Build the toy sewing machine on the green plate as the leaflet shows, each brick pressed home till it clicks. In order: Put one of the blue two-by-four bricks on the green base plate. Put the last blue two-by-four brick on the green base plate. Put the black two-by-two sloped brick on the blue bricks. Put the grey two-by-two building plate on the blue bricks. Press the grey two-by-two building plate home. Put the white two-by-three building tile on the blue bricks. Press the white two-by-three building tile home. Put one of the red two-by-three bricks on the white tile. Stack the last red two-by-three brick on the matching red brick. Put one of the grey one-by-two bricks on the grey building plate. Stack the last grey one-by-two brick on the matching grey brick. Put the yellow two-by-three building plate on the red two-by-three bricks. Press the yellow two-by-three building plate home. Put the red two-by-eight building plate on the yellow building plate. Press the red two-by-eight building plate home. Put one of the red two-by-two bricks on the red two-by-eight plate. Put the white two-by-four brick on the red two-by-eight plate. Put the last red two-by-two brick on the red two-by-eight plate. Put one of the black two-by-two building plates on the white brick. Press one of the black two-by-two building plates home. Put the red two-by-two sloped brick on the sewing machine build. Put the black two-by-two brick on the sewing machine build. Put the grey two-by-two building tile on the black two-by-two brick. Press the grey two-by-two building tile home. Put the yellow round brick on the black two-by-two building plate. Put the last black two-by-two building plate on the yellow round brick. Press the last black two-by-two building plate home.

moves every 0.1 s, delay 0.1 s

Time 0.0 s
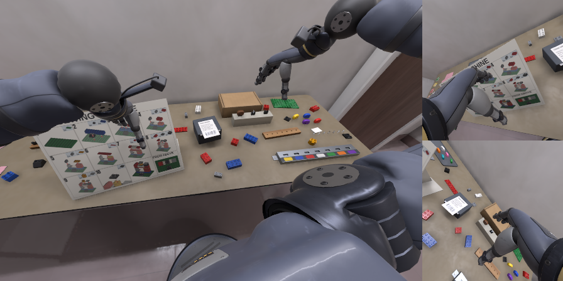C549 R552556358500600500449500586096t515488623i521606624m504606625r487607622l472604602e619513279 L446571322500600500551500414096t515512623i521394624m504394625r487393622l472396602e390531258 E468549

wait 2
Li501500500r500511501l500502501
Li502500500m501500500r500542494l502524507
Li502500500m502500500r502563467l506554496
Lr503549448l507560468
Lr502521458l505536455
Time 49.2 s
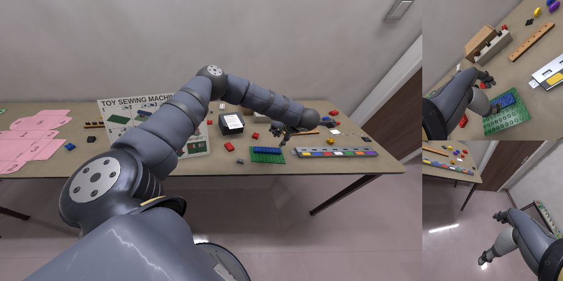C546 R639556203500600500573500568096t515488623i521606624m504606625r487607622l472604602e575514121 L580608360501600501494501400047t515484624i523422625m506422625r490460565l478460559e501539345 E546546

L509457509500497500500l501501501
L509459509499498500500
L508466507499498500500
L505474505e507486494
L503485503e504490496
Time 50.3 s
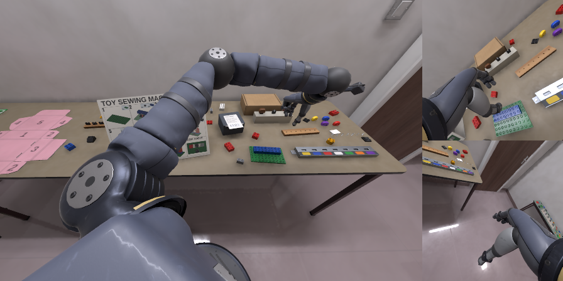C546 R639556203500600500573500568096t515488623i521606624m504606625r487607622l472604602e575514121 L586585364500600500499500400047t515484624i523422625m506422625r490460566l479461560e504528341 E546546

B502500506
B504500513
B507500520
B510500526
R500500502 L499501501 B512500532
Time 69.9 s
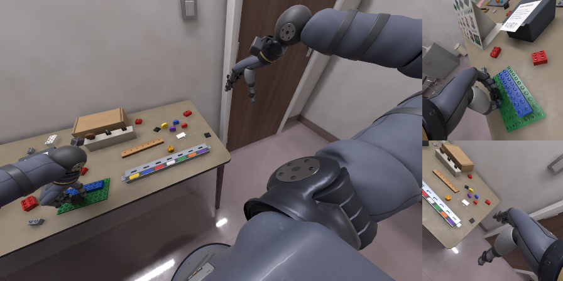C546 R527557365500600500434500575096t515488623i521606624m504606625r487607622l472604602e608515299 L380622300500600500594500533026t515475624i524434626m506434625r490457556l478458551e384547235 E458546

hold
hold
hold
L500501500
L500503500499500500500
L500505500
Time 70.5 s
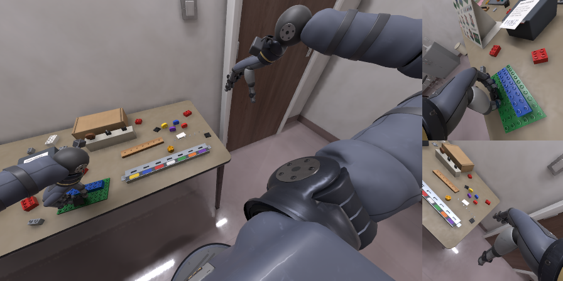C546 R527557365500600500434500575096t515488623i521606624m504606625r487607622l472604602e608515299 L380623300500600500594500534026t515475624i524434626m506434625r490457556l478458551e384547236 E458546

L500505500
L500505500
L500504500
hold
hold
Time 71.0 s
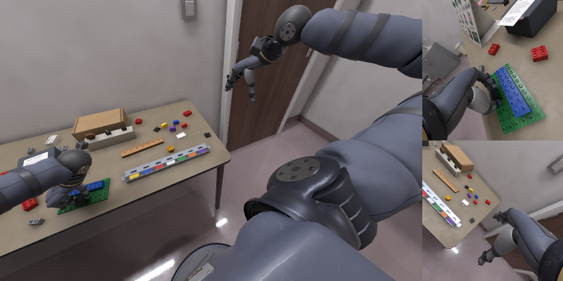C546 R527557365500600500434500575096t515488623i521606624m504606625r487607622l472604602e607515299 L380625300500600499594501534026t515475624i524434626m506434625r490457556l478458551e384549237 E458546

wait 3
L500504500t503470489i498516495m499514494l501501501
L500506500t505460482i497521492m499519491
L500508499t505459482i497522492m499520491
L500510499t505459481i497523491m499521491
L500512499l500499500
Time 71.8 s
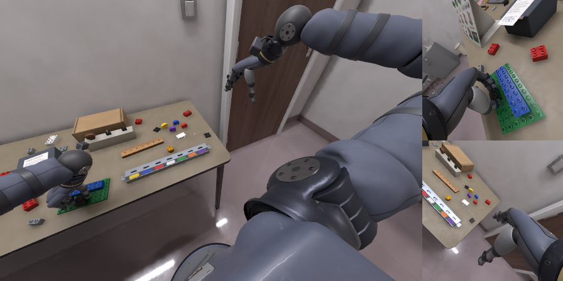C546 R527557365500600500434500575096t515488623i521606624m504606625r487607622l472604602e607515299 L380626300499600500594501534025t515474624i523434625m507434625r490457556l478459551e384550237 E458546

L500513499e502504504
hold
hold
hold
hold
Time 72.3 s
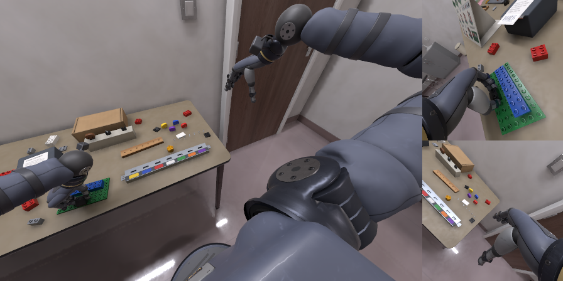C546 R527556365500600500434500575096t515488623i521606624m504606625r487607622l472604602e607515299 L379626300499600500594501534025t515474624i523434625m506434625r490457556l478458551e384549238 E458546

hold
Re504513507
Re506526514
Re505532516
Re502531516
Re501530515
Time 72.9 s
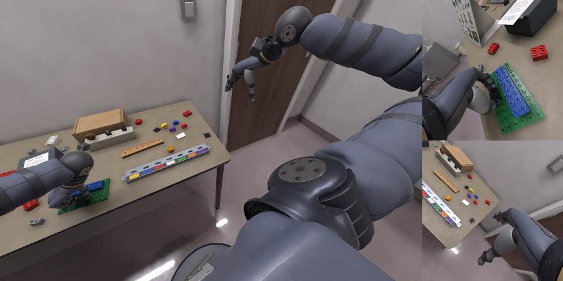C546 R527557365499600500434499575096t515488623i521606624m504606625r487607622l472604602e609524304 L379627300499600500594501534025t515474624i523434625m506434625r490457556l478458551e384549238 E458546

Re499527514
Re497523513
Re497520511
Re496517510
Re496515509
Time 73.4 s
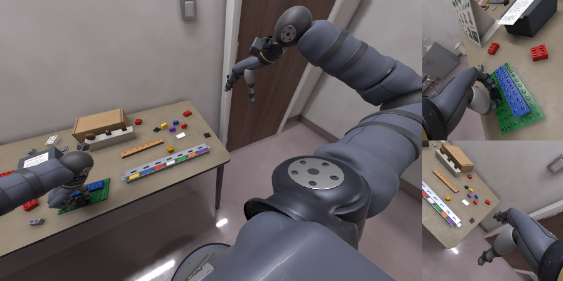C546 R527557365500600500434500575096t515488623i521606624m504606625r487607622l472604602e608538311 L379627300499600500594501534025t515474624i523434625m506434625r490457556l478458551e384549238 E458546

Re496513508
Re497512507
Re497510506
Re497510507
hold
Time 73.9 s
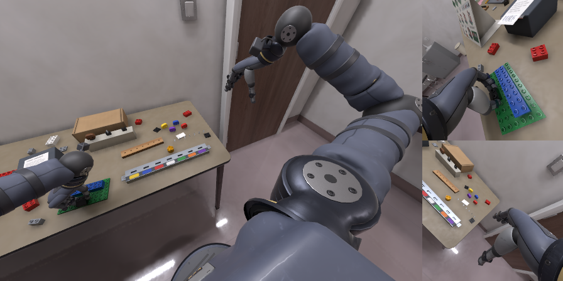C546 R527557365500600500434500575096t515488623i521606624m504606625r487607622l472604602e606545315 L379627300499600500594501534025t515474624i523434625m506434625r490457556l478458551e384549238 E458546

hold
hold
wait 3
L500506499
L500501500t504468488i498517495m499516494
L500500500t501488497i499506498m500506498
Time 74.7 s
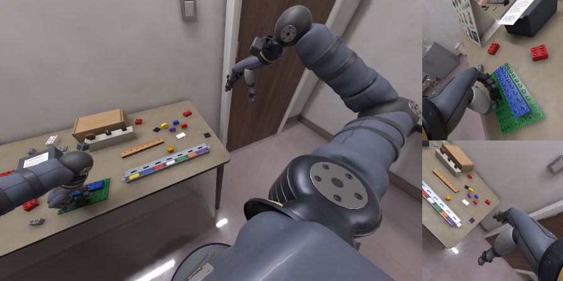C546 R527557365500600500434500575096t515488623i521606624m504606625r487607622l472604602e606547315 L379627300499600500594501534025t515474624i523434625m507434625r490457556l478458551e384549237 E458546

Lt500501500i500499500m500499500
Lt500502500i500498500m500498500
Lt500502500i500497500m500497500
Lt500503500i500496500m500496500
Lt500506500i500494500m500494500r500502503l500502503
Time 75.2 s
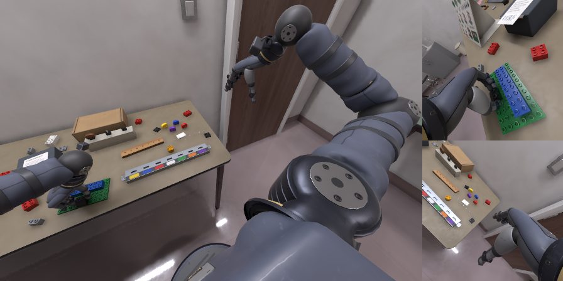C546 R527557365500600500434500575096t515488623i521606624m504606625r487607622l472604602e606547315 L380626300500600499594500534031t515477624i523431625m507431625r490457556l478458551e384549237 E458546

Lt500504500i500496500m500496500r501503504l500501503
Lt500501500r500502506l500501504
Li501500500
L500497500t500495500i501504500m500504500r500500506l501502505
L500484499500501500500t500495500i500505500m500505500r500500504
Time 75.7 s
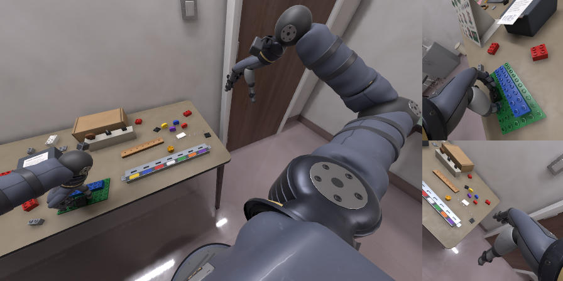C546 R527557365500600500434500575096t515488623i521606624m504606625r487607622l472604602e607547315 L380627300500600499594500534040t515481624i523426625m507426625r490460562l478459556e384549237 E458546

L499470497500504500500t500496500i500505500m500505500
L499463489500510500500t500496500i500505500m500505500
L499462480500515500500i500505500m500505500e487471468
L498464472500517500500t500497500i500505500m500505500
L498468468500518500500t500497500i500506500m500505500
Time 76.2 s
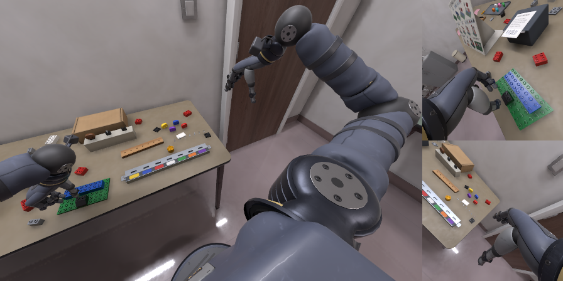C546 R527557365500600500434500575096t515488623i521606624m504606625r487607622l472604602e607547315 L380611295499600500598501521026t515475624i524434626m507434625r490460566l479461559e380539228 E458546

L498472465500518500500t500496500i500506500m500505500
L498474464500518499500t500496500i500506500m500505500
L498475463500518499500t500496500i500506500m500506500
L497475462500518500500t500496500i500506500m500506500e499492441
L497475462500518500500t500496500i500506499m500506499
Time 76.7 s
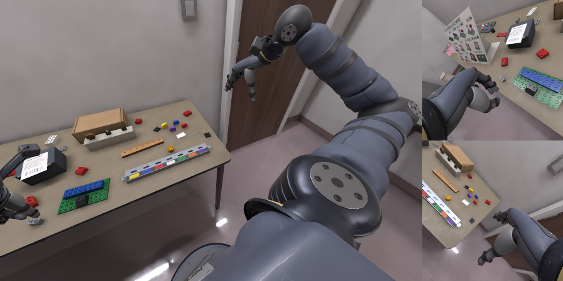C546 R527557365500600500434500575096t515488623i521606624m504606625r487607622l472604602e607547315 L379597279500600500599500490013t515470624i524442626m507441626r490460566l479461559e374530199 E458546

L498475462499518500500t500496500m500505499
L498476462499518500500t500496500i500503500m500503500
L498476462500518500500t500496500
L498476462500518499500t500495500
L498475462499518499500t499495500
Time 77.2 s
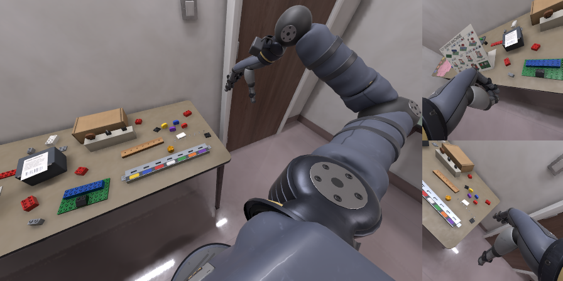C546 R527557365500600500434500575096t515488623i521606624m504606625r487607622l472604602e607547315 L377583258499600500590501457000t515464624i524449626m507449625r490460566l479461559e378534165 E458546

L497475462499518500500t499495500
L497477464500517500500t500496499i499502499m499503499
L498480468500514500500t502484494i497508497m499508496r500500498l500499498
L499484475499510500500t502480491i497510495m499510494r500500497l501500497
L499491487499506500500t501488495i498506497m500506497r500500497l501499497
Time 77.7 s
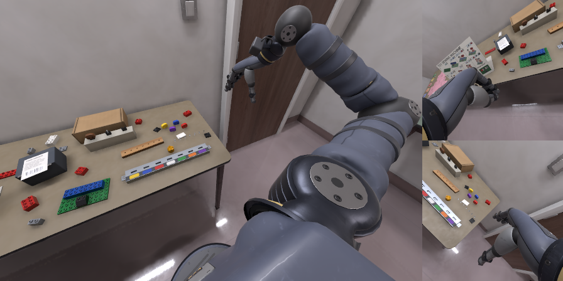C546 R527557365500600500434500575096t515488623i521606624m504606625r487607622l472604602e607547315 L376569236500600501570501428000t515458624i523450625m506450625r490460566l478461559e390547141 E458546

L499497496t500498499i500502499m500501499r500500497l501499497
Lt500499499i500501500m499500500r500500497
Li500501500r500500497l500500498
Lt500498499r500499498l500500499
Ri499500500m500493500r500499500
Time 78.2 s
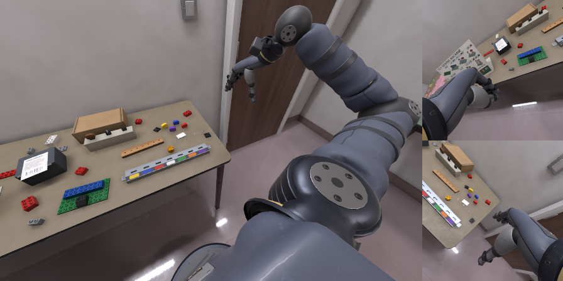C546 R527557365500600500434500575096t515488623i521606624m504606625r487607622l472604602e607547315 L375566232500600500566500425000t515459624i524450626m506450625r490460560l479460554e392549139 E458546

Ri497500500m500467494r500480501l501492504 Lr500499500
Ri495500500m501445473r501448487l503463506 Ll500500501
Rm502451457r502439457l507439486 Lt500497499i499502499m500502499
Ri497500500m502475462r502461448l506449460
Rm501493480r502488463l504476457
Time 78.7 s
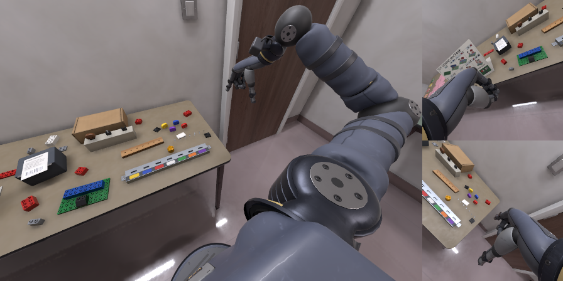C546 R527557365500600500434500575074t515488623i517604624m505551598r489552605l475563606e607547315 L375567232500600500566500425000t515459624i524450625m506450625r490459560l478460555e392549139 E458546

Rm500498493r501499489l500496474
Rm500499495r500500498l500501489
Rr500500498 B500500501
B500500510
Rr500500498 B500500526
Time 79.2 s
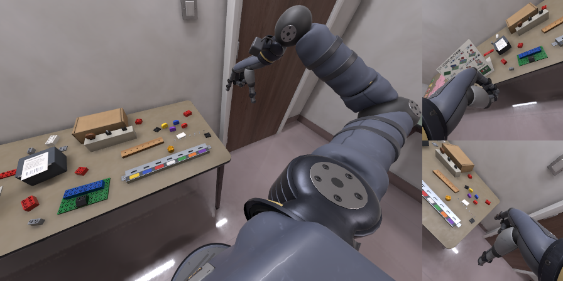C546 R527557365500600500434500575071t515488623i515605624m506543575r490540568l479539560e607547315 L375567232500600500566500425000t515459624i523450625m506451625r490459560l478460555e392549139 E458546

R498500500r500500498 L500501499 B500500544
L499501498 B500500556
B500500562
B500500562
R500500500 B500500556
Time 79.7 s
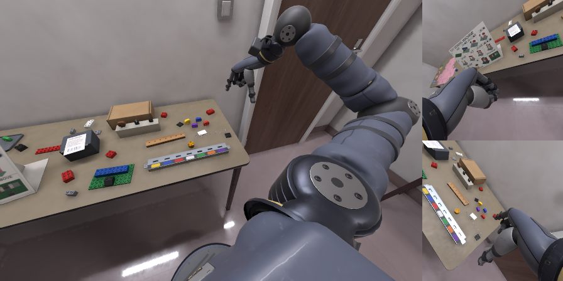C546 R527557365500600500434500575071t515488623i515605624m506543575r490540566l479539560e609547313 L375567232500600500566500425000t515459624i523450625m506451625r490459560l478460555e391550142 E458546

B500500543
R501500500 B500500526
B501500509
R503500500 L501499502 B508500499
B520500496
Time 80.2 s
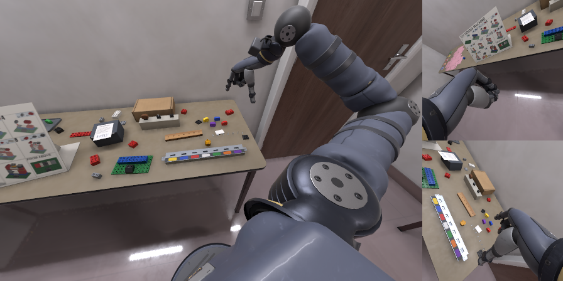C546 R527557365500600500434500575071t515488623i515605624m506543575r490540566l479539560e606547316 L375567232500600500566500425000t515459624i523450625m506451625r490459560l478460555e392550139 E458546

R498501502 B532500496
B542500495
B551500494
B558500493
B562499492
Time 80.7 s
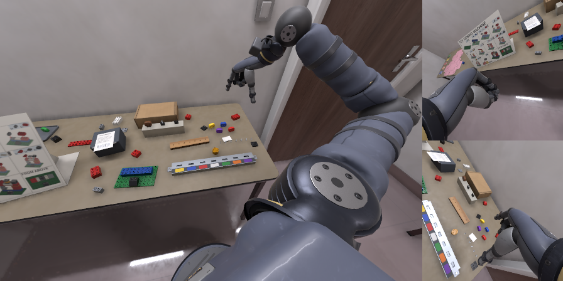C546 R527557365500600500434500575071t515488623i515605624m506543575r490540566l479539560e608547313 L375567233500600500566500425000t515459624i523450625m506451625r490459560l478460555e394549137 E458546

B564499492
B564500494
B561500495
B555500493
B547499493
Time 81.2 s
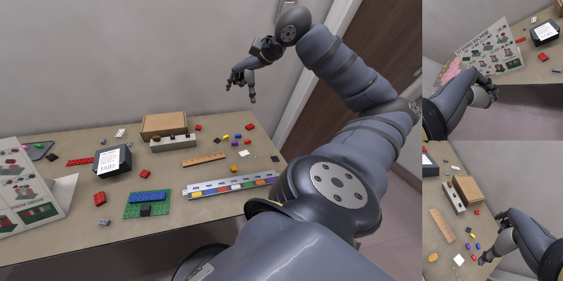C546 R527557365500600500434500575071t515488623i515605624m506543575r490540566l479539560e607547315 L375567232500600500566500425000t515459624i523450625m506451625r490459560l478460555e392549139 E458546

B537500495
B527500498
B515500499
hold
hold
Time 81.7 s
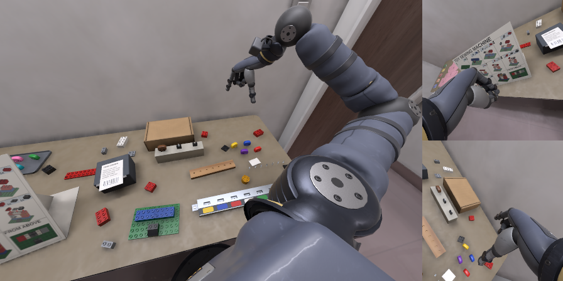C546 R528557365500600500434500575071t515488623i515605624m506543575r490540566l479539560e607546314 L375567232500600500566500425000t515459624i523450625m506451625r490459560l478460555e393549139 E458546

hold
hold
L499501501
hold
hold
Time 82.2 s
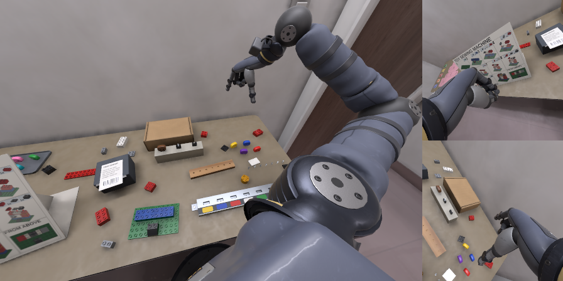C546 R527557365500600500434500575071t515488623i515605624m506543575r490540566l479539560e607547315 L375567232500600500566500425000t515459624i523450625m506451625r490459560l478460555e392549139 E458546

R485505501500497500500t500503501i500492502
R469512504500493500500t500511502i500484501
R458516508500491500500t500511501i500485497
R453517510500490500500t500511500i500489492
R451517510500490500500t500509496i501488483
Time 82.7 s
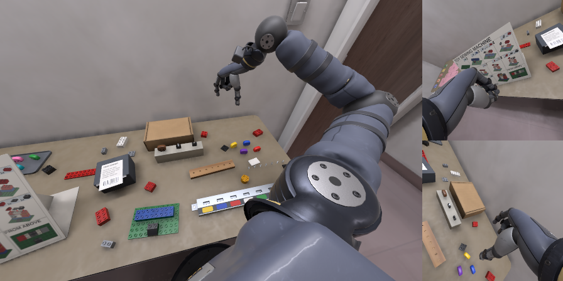C546 R513562367500600500426500568051t515499625i515588623m506543575r490540566l479539560e601546322 L375567232500600500566500425000t515459624i523450625m506451625r490459560l478460555e392549139 E458546

R451518510500490500500t500510490i501490486
R452518510501489501500t500512483i500497492
R452518510501489501500t500510486i500498498
R452518509500490500500t499503499i500496499m500500499l500500499
R451518508500490500500t500508501i502489497m500500497r500500498l500500498e461505520
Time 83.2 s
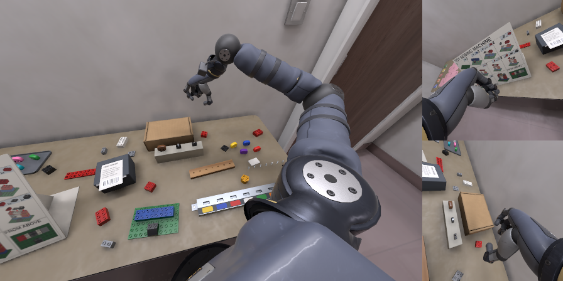C546 R487572373500600500414500551028t516516608i516576608m506543575r490540566l479539560e582549338 L375567232500600500566500425000t515459624i523450625m506451625r490459560l478460555e392549139 E458546

R451517505501490501500t500501499i500499500m500500499r500501500l501500500e461503517
R451517501501490501500t501507495i501496499m500500499r500500499l500500499
R451518498500489500500t501498496i499506501m500500502r500500501l500500501
R451518495500489500500
R452518491501490501500i499505501
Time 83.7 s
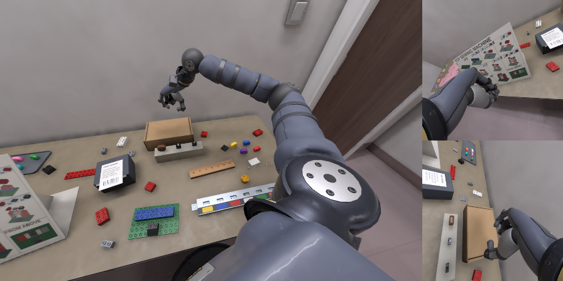C546 R459582375501600499406501533023t516520607i517573607m506543574r490540565l479539559e559552348 L375567232500600500566500425000t515459624i523450625m506451625r490459560l478460555e392549139 E458546

R453518488501490501500
R454518486500490501500
R453518484500490501500
R454518483500490500500e458505497
R454518483501489500500
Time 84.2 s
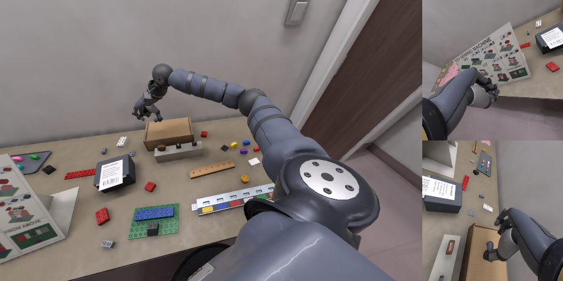C546 R433592368500600499401500514026t517518606i516576607m506543575r490540566l479539560e536558350 L375567232500600500566500425000t515459624i523450625m506451625r490459560l478460555e392549139 E458546

R455519483501489501500
R456524484500490501500
R460529486500490500500
R465534487500490500500
R475537491501491501500
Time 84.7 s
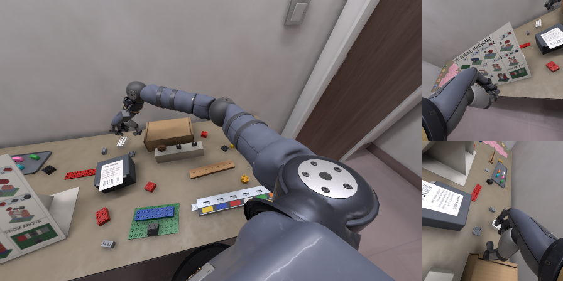C546 R411604360501600500400501496026t517518606i516576607m506543575r490540566l479539560e512563344 L375567232500600500566500425000t515459624i523450625m506451625r490459560l478460555e392549139 E458546

R485537494501492501500
R493530498500494501500
R497521499500497500500
R500511500
hold
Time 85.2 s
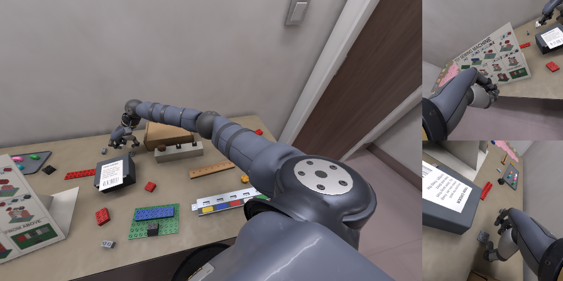C546 R403621357500600500402500483026t517518606i516576607m506543575r490540566l479539560e501571337 L375567232500600500566500425000t515459624i523450625m506451625r490459560l478460555e392549139 E458546

hold
hold
hold
R500510500
R499521501e497506496
R499524500
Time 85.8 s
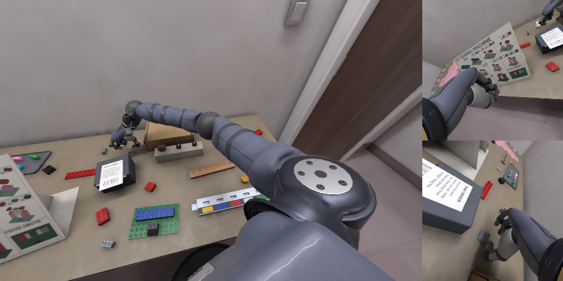C546 R403623357500600500401500483026t517518606i516576607m506543575r490540566l479539560e501572337 L375567232500600500566500425000t515459624i523450625m506451625r490459560l478460555e392549139 E458546

R500520500
R500515500
R500509500
R500506500
R500504500
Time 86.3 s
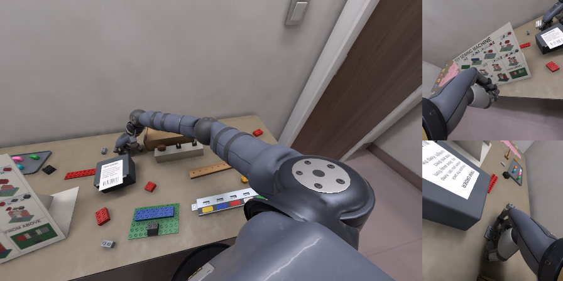C546 R403633357500600500401500483026t517518606i516576607m506543575r490540566l479539560e499575335 L375567232500600500566500425000t515459624i523450625m506451625r490459560l478460555e392549139 E458546

hold
hold
Rt500504500i500496500
hold
Rt500504500i500495500
Ri500495500
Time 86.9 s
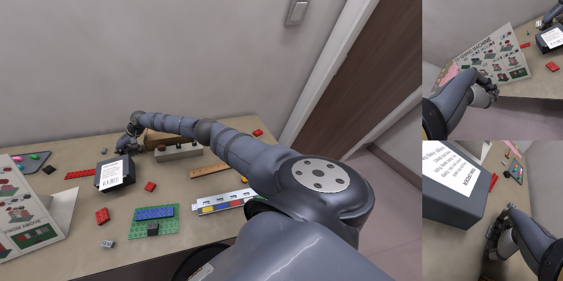C546 R403634357500600500401500483022t516521606i517573607m506543575r490540566l479539560e499576334 L375567232500600500566500425000t515459624i523450625m506451625r490459560l478460555e392549139 E458546

Rt500502500
Ri500496500
Rt501503500i501496500
Ri500500501
Rt500501499i500499499m500500499r500500499l500500499
Rt500502499i500497498m500500497r500500497l500500497
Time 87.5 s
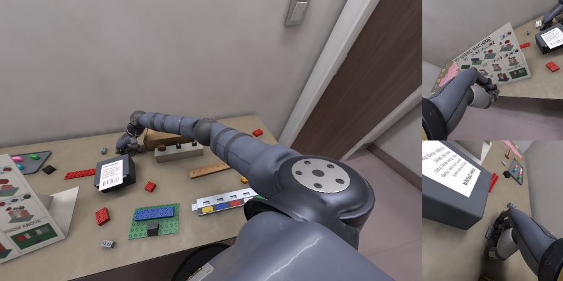C546 R403634357500600500401500483016t517524606i517567608m506543575r490540566l479539560e499576334 L375567232500600500566500425000t515459624i523450625m506451625r490459560l478460555e392549139 E458546

Rl501500497
Rt500503499i501496499m500500497r500500497
Rm500500497r500500497l501501498
Rm500500497r500500497l500500498
Rm500500497r500500497l500500498
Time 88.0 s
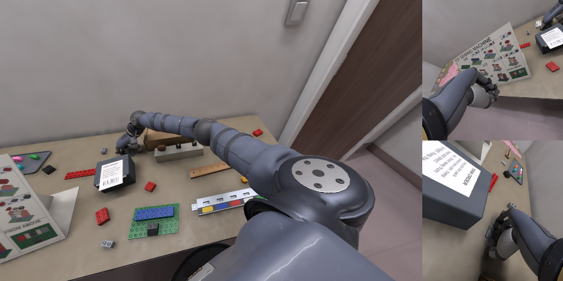C546 R403634357500600500401500483015t517525606i517567607m506543571r490540562l479539556e499576335 L375567232500600500566500425000t515459624i523450625m506451625r490459560l478460555e392549139 E458546

R500499500t500503499i501494499m500500497r500501498l500500498
R501490500t500507498i501491497m500500497l500501498
R501478500500499500500t500508497i501490496m500500497r499501498
R500466498500493500500t500510496i501489495l500501498
R500458495500486500500m500501498r500501498
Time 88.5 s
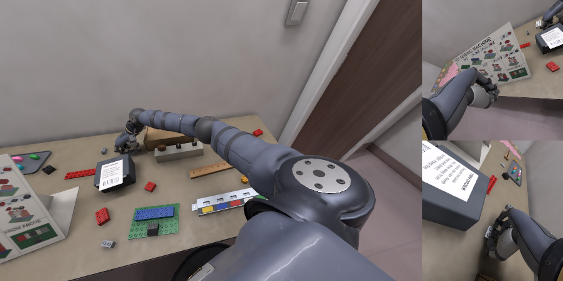C546 R403631357500600500402500483015t517525607i518567608m506543566r490541559l479540553e500574336 L375567232500600500566500425000t515459624i523450625m506451625r490459560l478460555e392549139 E458546

R500456489500483500500l500501499
R501459481500482500500e496480503
R503466472499482500500m500501499r499501499
R504475465499482500500
R504485459500482500500
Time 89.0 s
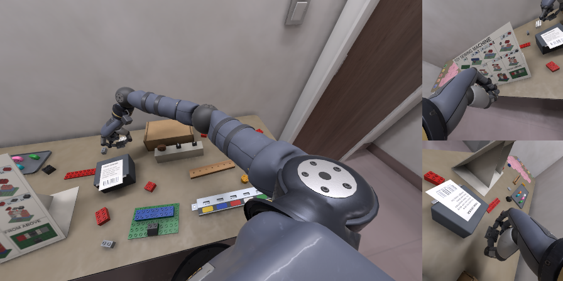C546 R404607349500600500411500454015t517525607i517567608m506545563r490542557l478542551e498564338 L375566232500600500566500425000t515459624i523450625m506451625r490459560l478460555e392549139 E458546

R504492455500482500500
R506497454499482499500
R509500455499482499500e499504498
R513500457500482500500e502504500
R518500459500482500500e504505501
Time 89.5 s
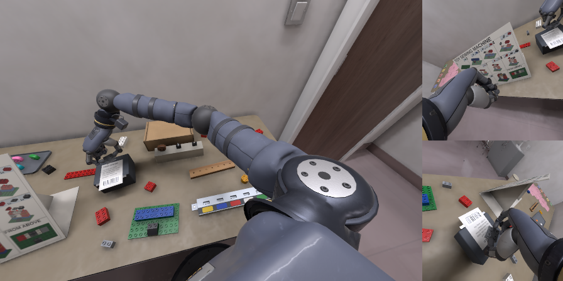C546 R407603325500600500432500426016t517525607i517567608m506545563r489542556l478542551e498565337 L375567232500600500566500425000t515459624i523450625m506451625r490459560l478460555e392549139 E458546

R523500460499482500500e506507502
R526500462499482500500e508507503
R530500466499482499500
R533501469500483499500
R535504471500483500500
